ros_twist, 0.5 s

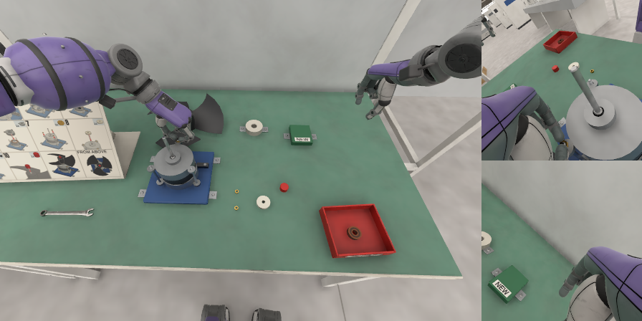R 530 -268 202, 0 0 -100, 97 23 0, 22, tips 15 21 124, 15 73 126, 7 43 74, -10 40 66. L 480 207 92, -4 5 -100, 15 99 5, 0, tips 17 -34 106, 19 -55 108, 7 -45 63, -10 -42 57. Base. Head 4 55. Camera 115 5 537, 57 4 -82, 8 -100 0

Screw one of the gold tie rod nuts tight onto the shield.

right_twist: {linear: {x: 0.000, y: 0.000, z: 0.000}, angular: {x: 0.00, y: 0.00, z: 0.00}}
right_gripper: {position: 0.022}
right_thumb: {thumb_x: 0.000, thumb_y: 0.000, thumb_z: 0.000}
right_index: {index_x: 0.000, index_y: 0.000, index_z: 0.000}
right_middle: {middle_x: 0.000, middle_y: 0.000, middle_z: 0.000}
right_ring: {ring_x: 0.000, ring_y: 0.000, ring_z: 0.000}
left_twist: {linear: {x: -0.006, y: -0.002, z: 0.000}, angular: {x: 0.00, y: -0.01, z: -1.74}}
left_gripper: {position: 0.000}
left_thumb: {thumb_x: 0.000, thumb_y: 0.000, thumb_z: 0.000}
left_index: {index_x: 0.000, index_y: 0.000, index_z: 0.000}
left_middle: {middle_x: 0.000, middle_y: 0.000, middle_z: 0.000}
left_ring: {ring_x: 0.000, ring_y: 0.000, ring_z: 0.000}
cmd_vel: {linear: {x: 0.000, y: 0.000}, angular: {z: 0.000}}
head: {pan: 0.00, tilt: 0.00}
